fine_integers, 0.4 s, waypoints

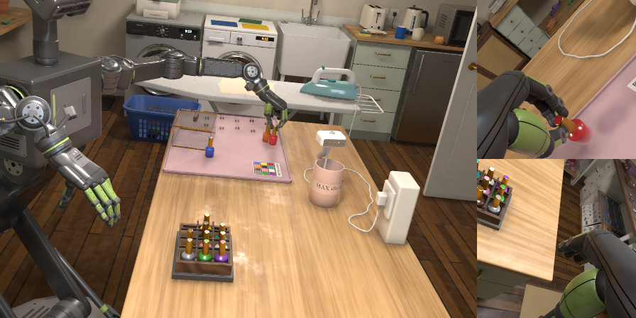R 386 -311 1058, 0 0 -100, 99 15 0, 96, tips 15 -12 123, 21 106 124, 4 106 125, -13 107 122, -28 104 102. L 471 698 945, 8 1 -100, -99 -14 -8, 5, tips 15 -37 123, 24 -59 125, 6 -55 124, -10 -40 59, -21 -40 53. Base. Camera 969 -1081 1626, -30 86 -41, 92 38 11
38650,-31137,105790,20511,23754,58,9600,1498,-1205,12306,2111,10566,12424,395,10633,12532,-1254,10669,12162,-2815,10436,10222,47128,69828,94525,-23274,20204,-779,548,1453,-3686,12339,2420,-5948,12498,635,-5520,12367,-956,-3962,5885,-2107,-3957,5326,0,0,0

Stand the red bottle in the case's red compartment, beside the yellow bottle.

38667,-31106,105791,20518,23762,67,9600,1492,-1200,12307,2112,10562,12425,393,10631,12533,-1256,10666,12164,-2816,10434,10224,47111,69773,95115,-23268,20206,-779,0,1738,-4785,12009,2252,-5157,12213,623,-5237,12255,-1052,-4135,5665,-2101,-4059,5171,-16,14,1
